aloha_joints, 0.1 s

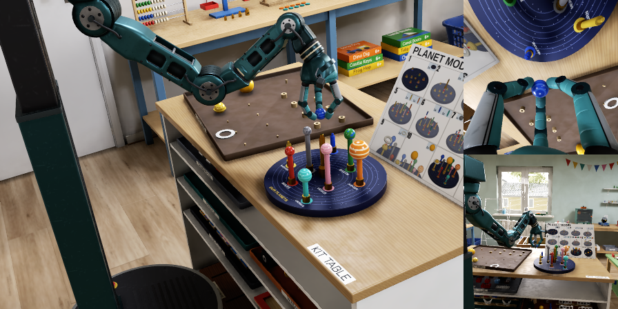R joints 21 43 86 -19 -94 -157, 575 -226 118, -1 1 -100, -62 78 1, 26, tips 0 -22 152, 17 10 152, -18 10 152. Torso joints 602. Base. Camera -9 -1519 755, 22 86 -46, 94 -31 -12
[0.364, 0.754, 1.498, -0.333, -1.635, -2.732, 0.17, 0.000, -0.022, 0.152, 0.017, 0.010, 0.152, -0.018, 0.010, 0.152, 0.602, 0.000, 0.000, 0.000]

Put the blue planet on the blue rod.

[0.418, 0.815, 1.384, -0.346, -1.578, -2.702, 0.07, 0.000, -0.015, 0.149, 0.008, 0.004, 0.148, -0.009, 0.003, 0.148, 0.602, 0.000, 0.000, 0.000]
